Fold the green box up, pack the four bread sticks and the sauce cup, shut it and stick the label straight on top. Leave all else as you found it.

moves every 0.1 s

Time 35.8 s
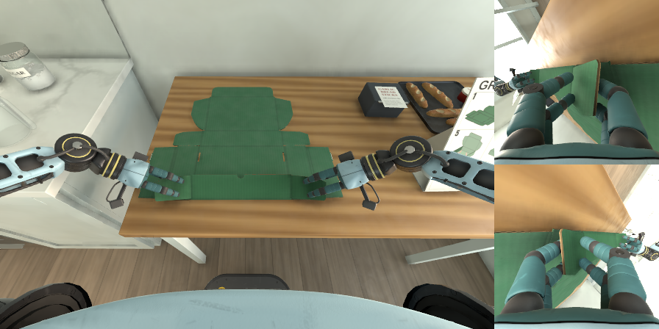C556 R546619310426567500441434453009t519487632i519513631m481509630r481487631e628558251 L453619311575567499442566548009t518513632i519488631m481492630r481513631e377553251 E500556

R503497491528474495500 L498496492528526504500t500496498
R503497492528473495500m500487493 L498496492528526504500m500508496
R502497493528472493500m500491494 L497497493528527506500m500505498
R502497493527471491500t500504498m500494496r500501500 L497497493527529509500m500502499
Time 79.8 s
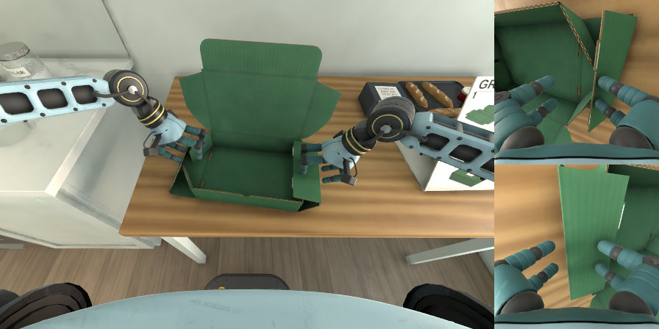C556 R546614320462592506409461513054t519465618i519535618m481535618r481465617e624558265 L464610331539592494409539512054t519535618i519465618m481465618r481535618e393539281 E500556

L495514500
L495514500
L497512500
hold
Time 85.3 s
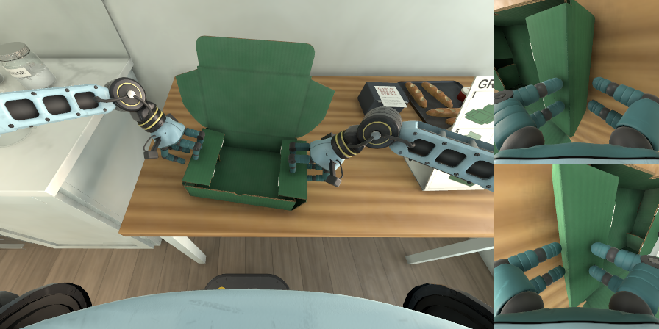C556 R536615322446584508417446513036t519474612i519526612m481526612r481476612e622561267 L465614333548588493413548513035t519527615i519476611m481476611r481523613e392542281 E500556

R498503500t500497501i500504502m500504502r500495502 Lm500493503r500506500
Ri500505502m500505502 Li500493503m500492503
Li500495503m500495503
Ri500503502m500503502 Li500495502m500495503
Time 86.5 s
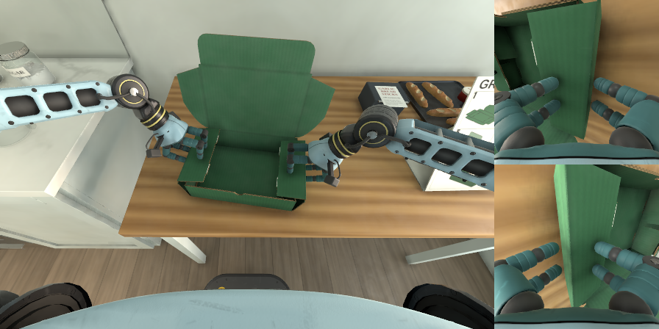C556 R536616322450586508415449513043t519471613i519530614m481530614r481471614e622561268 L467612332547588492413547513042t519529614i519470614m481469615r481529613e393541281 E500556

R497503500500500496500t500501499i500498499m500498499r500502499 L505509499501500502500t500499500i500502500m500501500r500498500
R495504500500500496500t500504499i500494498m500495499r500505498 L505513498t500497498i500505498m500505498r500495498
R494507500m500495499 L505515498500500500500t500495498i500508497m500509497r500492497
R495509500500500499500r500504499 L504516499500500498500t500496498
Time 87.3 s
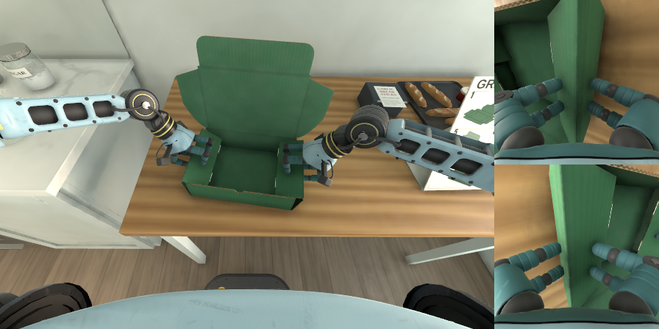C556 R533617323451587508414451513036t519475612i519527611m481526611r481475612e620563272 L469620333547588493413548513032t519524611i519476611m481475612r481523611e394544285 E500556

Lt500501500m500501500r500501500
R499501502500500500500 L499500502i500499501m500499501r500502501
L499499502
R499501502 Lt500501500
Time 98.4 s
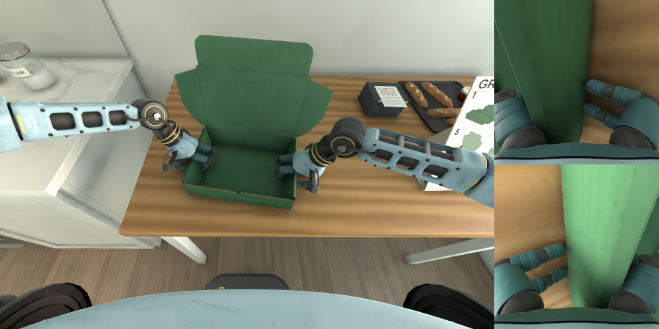C556 R532628323460591507410460514026t519479609i519521609m481521609r481479609e616567276 L468629334541591494410541514020t519518607i519482607m481482608r481517607e398546287 E500556

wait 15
Rm500500499
hold
hold
hold
hold
Rm500499500
hold
hold
hold
hold
hold
hold
hold
hold
Ri500498500m500499500
hold
hold
hold
Ri500499499
hold
hold
hold
hold
hold
Ri500500499
Rt500496500i500504500m500504500r500496500 L499501500500500499500
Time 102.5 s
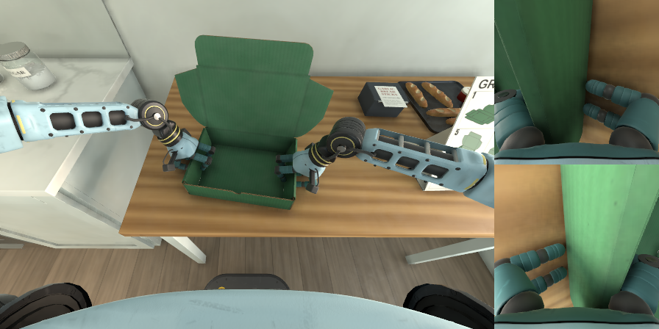C556 R532629323460591507410460514026t519479609i519521609m481521609r481479609e616567276 L468629334541591494410541514020t519518607i519482607m481482608r481517607e398546287 E500556

R501501500499500502500i500505500 L499500500499500498500t500502501i500498501m500498501r500503501
R501498500i500505500m500505500 L499497500t500505502i500495502m500495502r500506502
R501495500498500499500 L499493499499500502500t500506502i500494502m500494502r500508502
R501492500498500494500t500501499i500499499m500499499r500502499 L499491499501500507500t500504501i500496501m500496501r500505501
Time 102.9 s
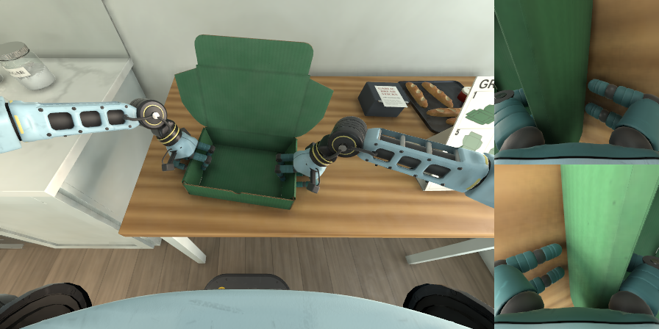C556 R532628323460591506410459514034t519475609i519525609m481525610r481475609e616567275 L467628333541591494410542514029t519522609i519477609m481477609r481521609e397545286 E500556

R501491499498500491500t500503499i500495498m500495498r500505498 L500490499502500510500i500498500m500498500
R500491498499500491500t500504498i500493497m500493497r500507497 L500491499502500510500t500495500r500495500
R501494498500500496500t500504499i500493497m500493497 L500494498501500504500i500499500m500499500r500495500
R501497499501500503500t500504498i500493497m500493497r500506498 L499497499499500497500t500495500r500495500
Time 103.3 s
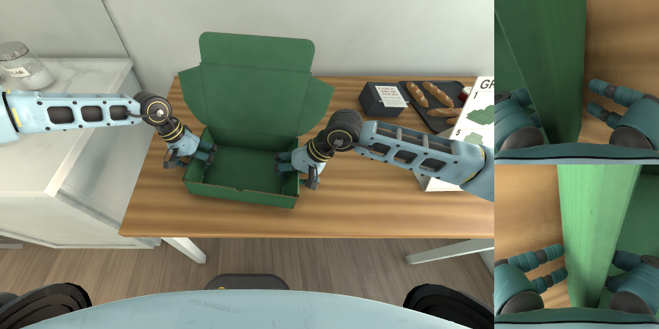C556 R533626322467594505407467515026t519479608i519521608m481521608r481481607e614566277 L467625333532594495407533515030t519520609i519474610m481475610r481520609e399542287 E500556

R501499499501500510500t500504498i500493497m500494497r500505498 L499498499498500490500t500495500r500495500
R501499499502500515500t500504498i500493497m500494497r500506498 L499499499498500485500t500495500r500495500
R501499499503500517500t500505498i500493497m500494497r500506498 L499499499497500483500t500495500r500495500
R500499499503500518500i500493497m500493497r500506498 L499499499497500482500t500495500r500495500
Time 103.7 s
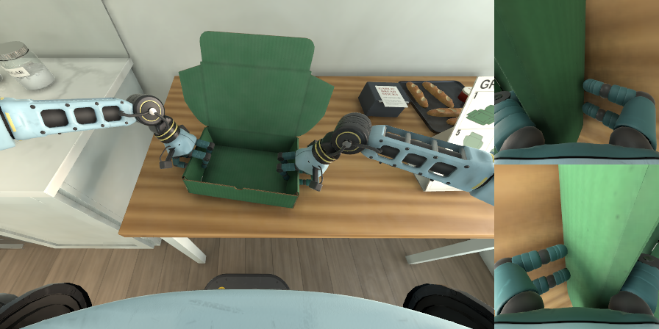C556 R533625322456590506412456515018t519482607i519517607m481517607r481484606e617566273 L468625333544589493412545514024t519515609i519474610m481474610r481515609e396545285 E500556

R500499499503500517500t500504498i500493496r500506498 L499499499498500483500t500495500r500495500
R500498500503500515500m500493496 L499500499498500486500t500495500r500495500
L499500500499500490500t500500499r500495500
Lt500499499m500501500r500499500
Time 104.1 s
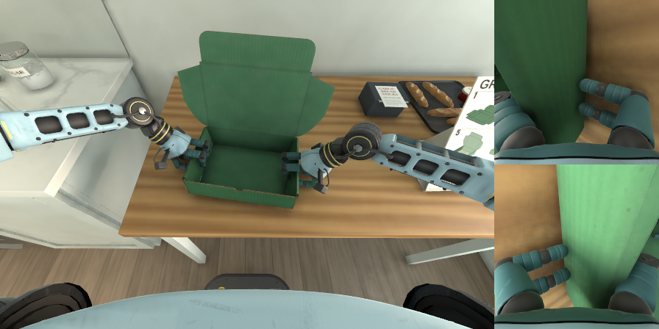C556 R532625322444582508419443514017t519483607i519516608m481516608r481484606e620567268 L468625333557582491419558512021t519511610i519474611m481474610r481511609e393550282 E500556

R500499499 Lt500497497i500506498m500506498r500496497
R500499499501500503500m500493494 Lt500495496i500510495m500510495r500493494
Lt500494496i500512494m500512494r500490493
Li500509496m500509496r500491494
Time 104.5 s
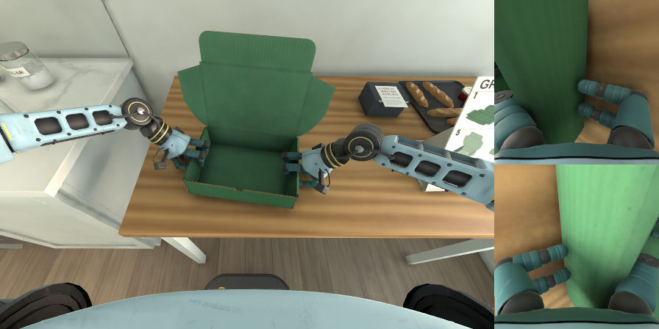C556 R532625323443581509420442513018t519483607i519516608m481516608r481484606e620567267 L468625333559580490420559512013t519508607i519479608m481480608r481509607e393551282 E500556

Li500505498m500505497
Lt500497499r500494497
hold
Rt500503499r500506498 Li500505498r500496498
R500502498500500500500t500501499i500497498m500497497r500503499 L502501498501500501500
R501505498499500497500t500499500i500501500m500501500r500499500 L502503498501500504500
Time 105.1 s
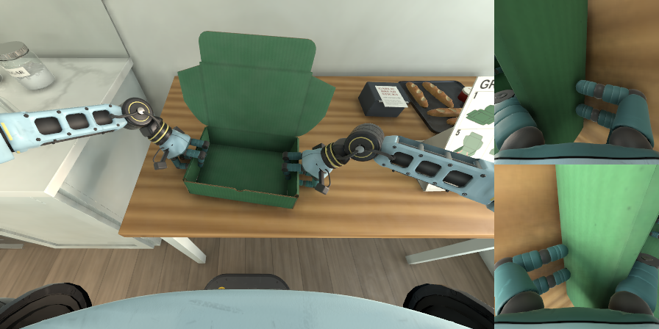C556 R533625323443582509420442513018t519483607i519516608m481516608r481484606e620567267 L468625333558581491420559512011t519507606i519480609m481480609r481507606e393550282 E500556

R501507498498500491500t500498500i500502500m500502500r500498500 L502504499502500507500
R501508498497500484500 L501505499502500511500
R501507499496500477500 L500505500502500512500
R501504500495500472500t500498502r500497503e476496536 L499505500502500511500r500497499
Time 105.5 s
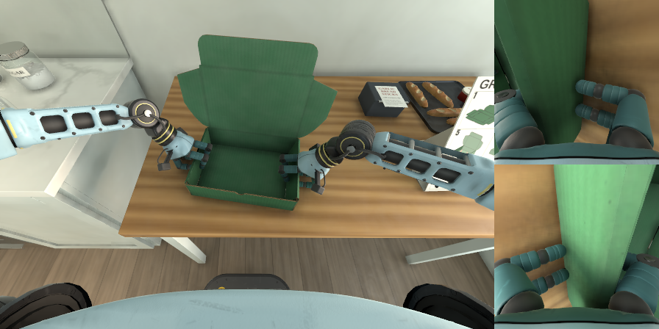C556 R533628322455589506412454515022t519480607i519519608m481519609r481482606e618567272 L468627333549587492414550513009t519506606i519481609m481481608r481506606e395548284 E500556

R501502500496500475500t500501501i500496499m500495498r500501502e476496533 L500505500
R501499500498500481500t500504499i500492496m500492496r500505499 L500507499
R501499500500500493500t500506497i500490495m500490494r500509496 L500509499500500502500r500498500
R501499500501500504500m500492495 L500511499
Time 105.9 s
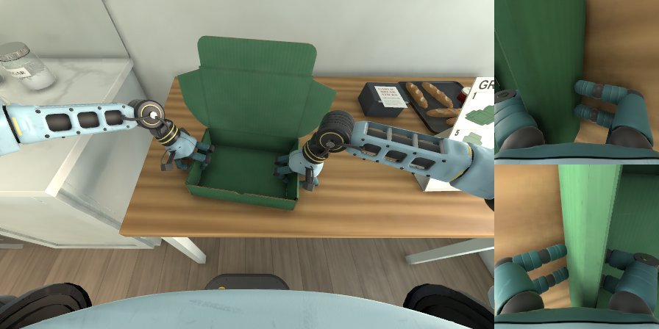C556 R534629322476597503404475516015t519483607i519514607m481514607r481483607e612566280 L468628334544589494412545514008t519505605i519481608m481481607r481505605e396547286 E500556

R500498500502500512500t500505498i500494497m500493497r500508496 L500512499r500499501
R500498500503500517500i500495498r500507497 L501513498i500504498r500498499
R499498501503500518500 L501514498
R499497501503500517500i500495497 L501514498
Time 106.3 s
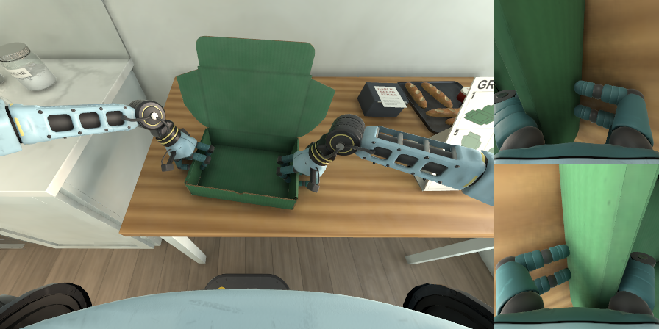C556 R533628323462592506409461515011t519485607i519512607m481512608r481485606e616567276 L467629334543590494411544514008t519505605i519481608m481481607r481504604e396547287 E500556

R499497501503500516500m500494496 L501514498
R499497501503500514500m500494495 L500514498t500500501i500503498r500499501
R499498501502500511500 Lt500502502i500500501m500501500r500502503
Lt500503503i500498501m500498501r500503504
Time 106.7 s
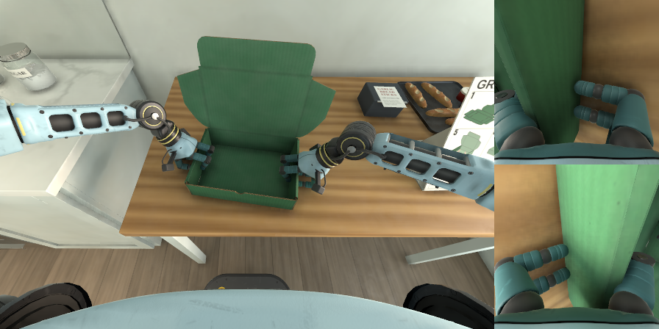C556 R533628323450586508415449514013t519483608i519513608m481513608r481483607e618567272 L467629334543590494411543514009t519505605i519480608m481480607r481504603e397547287 E500556

L500514498
hold
hold
hold
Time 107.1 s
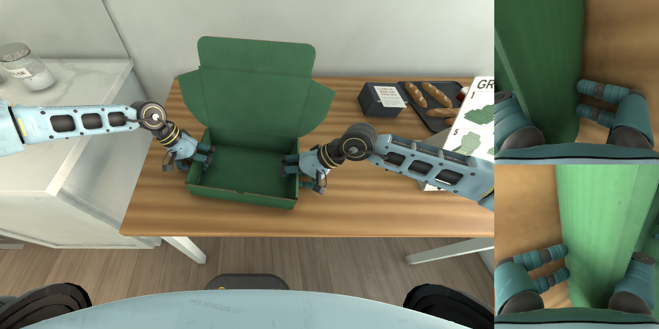C556 R533628323448585508416448514014t519483608i519513608m481513608r481483607e619567271 L468629334543590494411544514014t519508607i519477609m481477608r481507607e397548287 E500556

R501501500499500496500 L502512498
R504504499498500491500 L504512498
R504506499498500491500
R503508500i500495495
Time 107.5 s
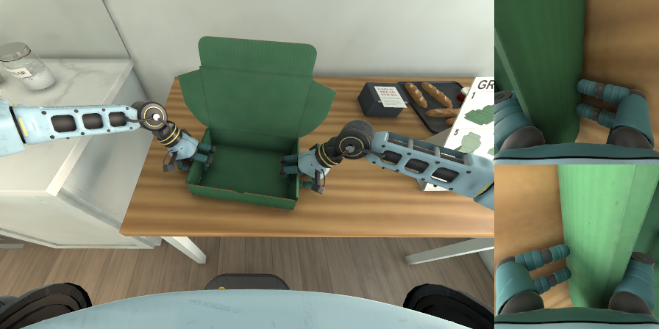C556 R534628323455589507412454514011t519485607i519512608m481512608r481485607e618567273 L468629334544590494411544514015t519508607i519477609m481477608r481507607e397548287 E500556

R502510500t500502499
R502511500t500501500 L503513498
R502514500
R502516500t500501499i500496497 L503514498
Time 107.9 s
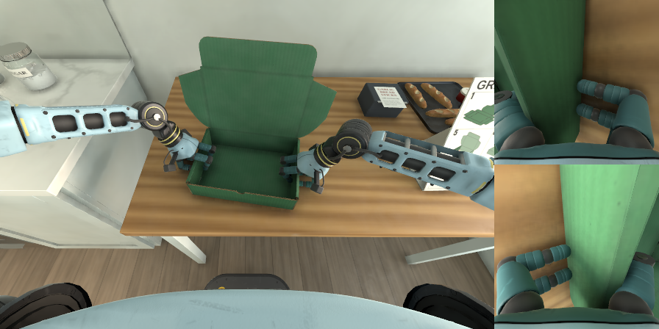C556 R534629324457590507411456514009t519486606i519511606m481511606r481486606e618568274 L469629335544590494412545514015t519508607i519477609m481477608r481508607e398548288 E500556

R502518500 L503515498
R502519500 L503516498
hold
Rt500499500i500499499m500498499r500502500 Lm500502500
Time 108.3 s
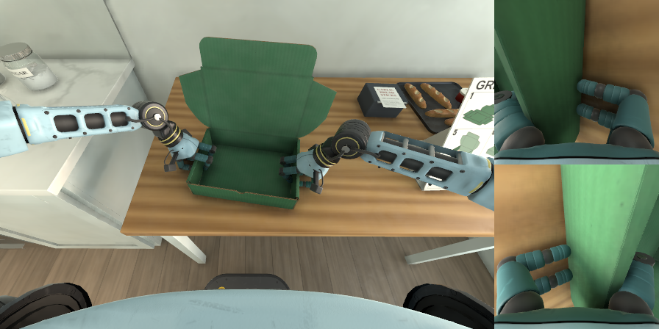C556 R535630324458591507411457514009t519486606i519511606m481511606r481487604e618568275 L469630335544589494412545514015t519508607i519477609m481477608r481508607e398548289 E500556

hold
Rt500498501i500502501m500501501r500498503
hold
hold
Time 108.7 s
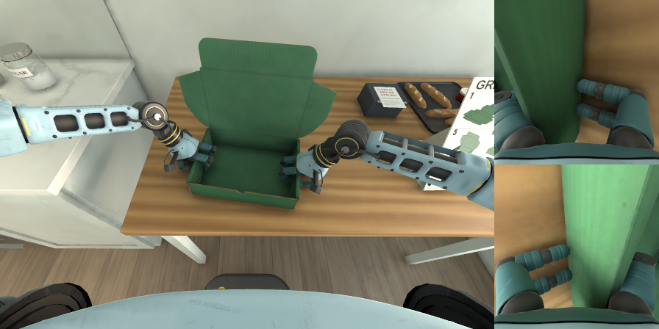C556 R535630324458591507411458514012t519484607i519513606m481512607r481486606e617568275 L469629335544589494412545514015t519508607i519477609m481477608r481508607e398548289 E500556

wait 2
R502516500 L503517499
R502517500 L503518499
hold
R502518500
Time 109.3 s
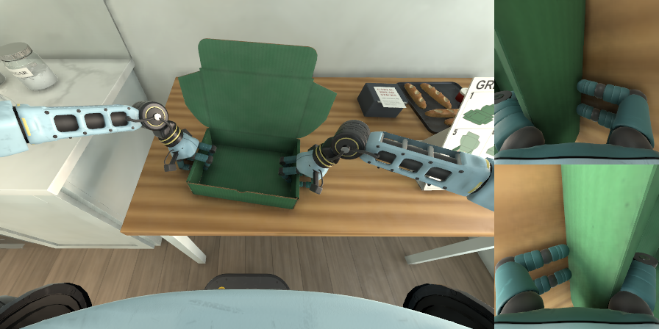C556 R535630324458590507411457514013t519484607i519514607m481512607r481486606e617568275 L469630335544589494412545514015t519508607i519477609m481477608r481508607e398548289 E500556

Rt500499501i500500501m500501500r500499501 Li500501500m500501500
Ri500501501 Lt500501501i500501501m500500501r500501501
Rr500498502 Li500500501
Rm500501500
Rt500499500 Lr500501501
L502518499m500501500
hold
Rt500499501 Lr500501501
R502517500m500499500 Li500503500m500502500r500500501
R502514500t500501500i500498499m500497499r500502499 L502515499t500499499i500504499m500504499r500498499
R502511500 L502512499
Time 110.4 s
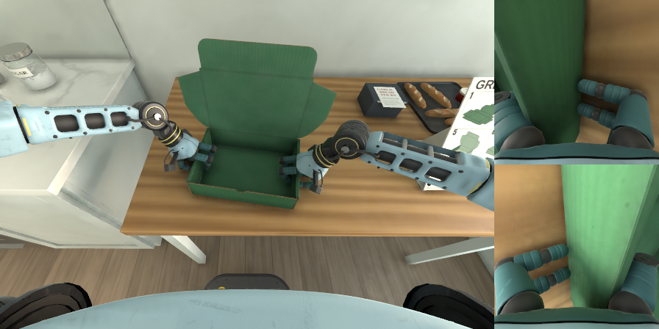C556 R535630324458590507411457514016t519483608i519515608m481515608r481484608e617568275 L469630335544589494412545514018t519509608i519475610m481475609r481509608e398548289 E500556

R502509500 L502509499
R502506500 L502507499r500499499
R502503500 L502503499
R502499501 L502499499
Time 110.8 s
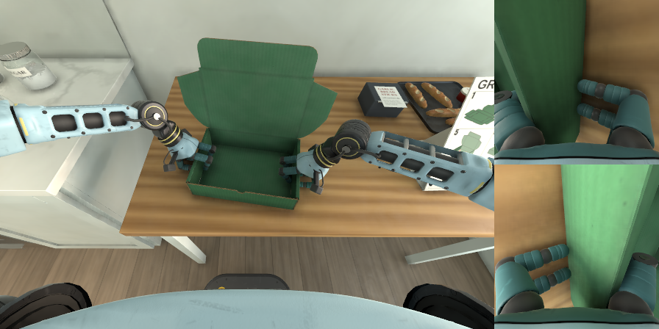C556 R535629323458590507411457514014t519484608i519514607m481513607r481485608e618568274 L469629334544590493412544514015t519509608i519477609m481477608r481508608e398548287 E500556

R504494503 L504494501
R507489507500499502500 L506489504500499500500
R511483514500498501500t500502500i500498500m500498500r500503499 L510484508500498500500t500497500i500502499m500502499r500497499
R514480521500497501500 L513480513500497500500
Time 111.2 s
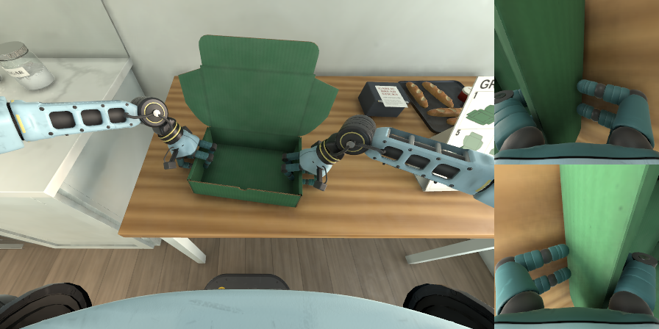C556 R536627324457590506411456514013t519484608i519513607m481512607r481485608e618566272 L470626334544590493411544513013t519508607i519479609m481479608r481508607e397546286 E500556

R519482529500496500500t500502499i500497499m500497499r500504498 L518482518500496500500
R522487534500495500500t500503499i500496499m500496498r500504498 L521486522500495500500t500498500i500502499m500502499r500497500e522494517
R523491537501494500500m500495498r500505498 L523490524500494500500t500497499m500503499r500496499e525495518
R523493537501494500500t500504498i500496498r500506497 L523492524500494500500i500503498
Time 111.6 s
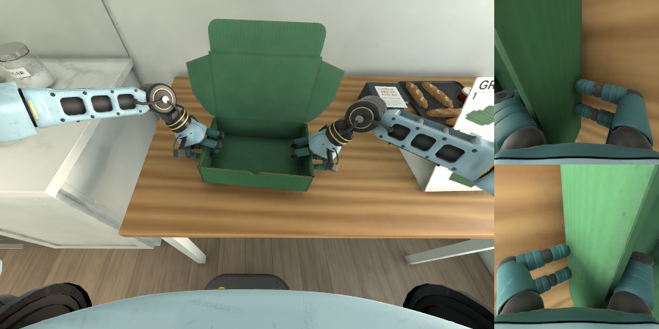C556 R543622334456590503411456510009t519485608i519511607m481511607r481486608e616565274 L476621341544590495411544508010t519506608i519480608m481480608r481506607e403544291 E500556

R519495531501495500500m500495497 L520495520t500497498i500504498m500504498r500495498
R514497524t500504498i500496498r500507496e491499512 L515497515501497499500t500496498m500505498
R508499515501498500500i500495497m500495496r500508495e494498508 L510499509501498499500t500496497i500505497m500505497r500495496
Rt500505497m500494496 Lm500506497r500494496
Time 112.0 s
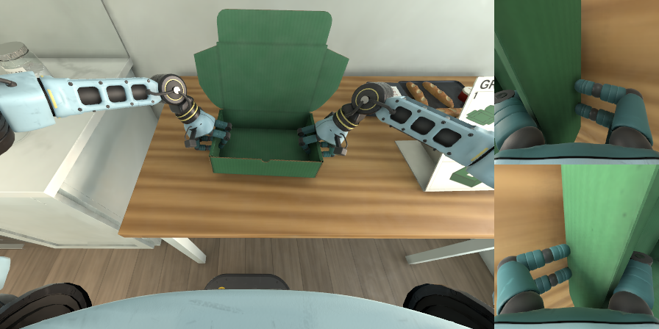C556 R548621343456590502410456506008t519485608i519510607m481510607r481486608e614565278 L481620347544590497410544505009t519505608i519480608m481481608r481505607e408544294 E500556

Lt500496497i500506497
Lt500495497i500507497m500507496r500493496
Lt500495496i500507496r500493495
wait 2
R498496498e499497501 L500497498e501498501
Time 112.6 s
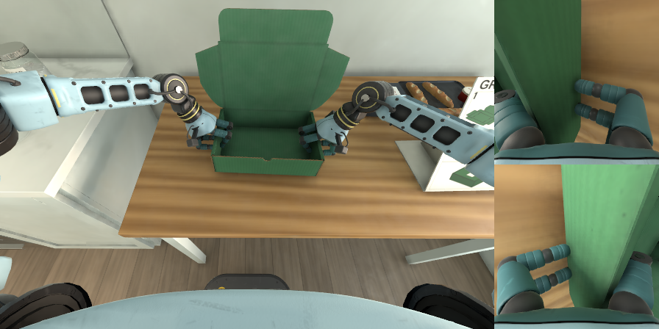C556 R549621344456590502410456505008t519486608i519510607m481510607r481486608e614564278 L481620347544590498410544504008t519505608i519481608m481481608r481505607e409544295 E500556

R498490498e499490501 L500490498e501492501
R498481499e499482502 L500481498e501483501
R498473499500500501500e499477502 L500473498e500478500
R498470499e499476502 L500470498e500476500
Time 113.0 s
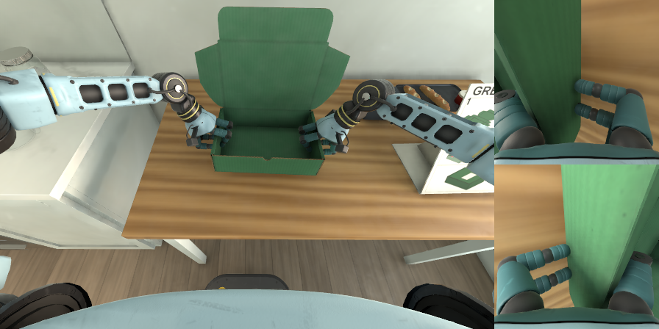C556 R548619344456590502410456505008t519486608i519510607m481510607r481486608e614565278 L481619347544590498410544504008t519505608i519481608m481481608r481505607e409544294 E500556

R498473498e499477501 L500473498e500478500
R498475498e498477501 L501474498e501478501
R498473499e498475501 L501473499e501476501
R498471499e498472501 L500470499e501473501
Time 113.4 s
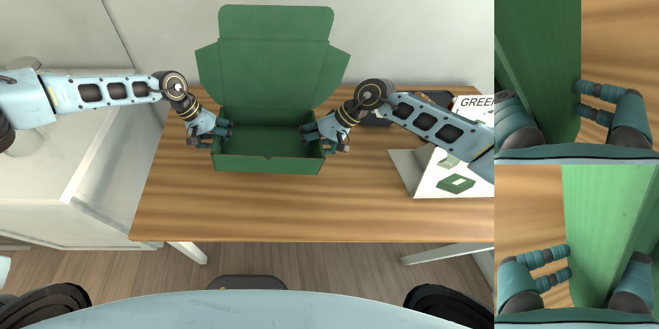C556 R549619344456590502410456505008t519486608i519510607m481510607r481486608e614565278 L481618347544590498410544504008t519505608i519481608m481481608r481505607e409544294 E500556

R498469499e498471502 L500469498e501471501
R498470498m500494495e499471502 L500470498e501472501
R498473498e499474502 L500473498e501475501
R498476498e498477502 L500476498e501478501
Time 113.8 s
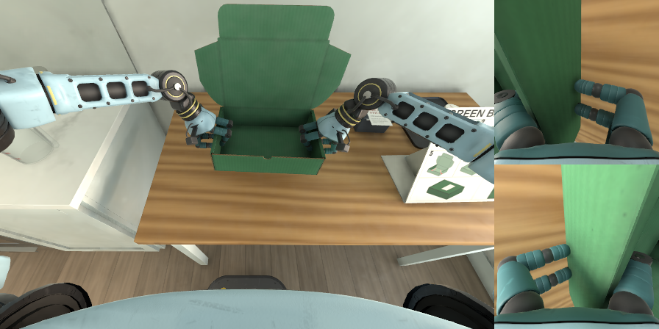C556 R548619344456590502410456505008t519486608i519510607m481510607r481486608e614564278 L481618347544590498410544504008t519505608i519481608m481481608r481505607e409543294 E500556

R498476499e498476502 L500476498e501477501
R498477499e498476502 L500477499e501478501
R498481499e498478502 L500481498e502480502
Re498486501
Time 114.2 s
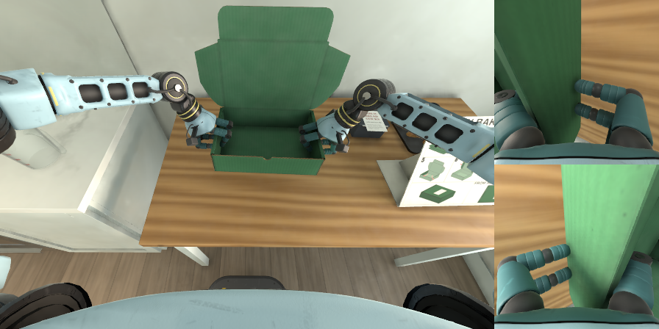C556 R548620344456590502410456505008t519485608i519510607m481510607r481486608e614564278 L481619347544590498410544504008t519505608i519481608m481481608r481505607e409544294 E500556

hold
hold
Li500506497
hold
R498499498
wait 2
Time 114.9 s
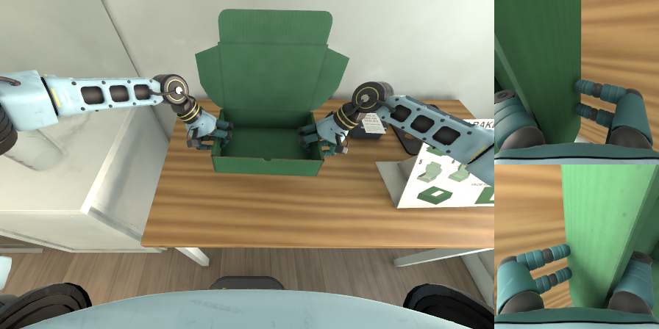C556 R548621344456590502410456505008t519486608i519510607m481510607r481486608e614564278 L481620347544590498410544504008t519505608i519481608m481481608r481505607e409543294 E500556

B500496503
B500489508
B501481514
L504499499500500500500 B501474519
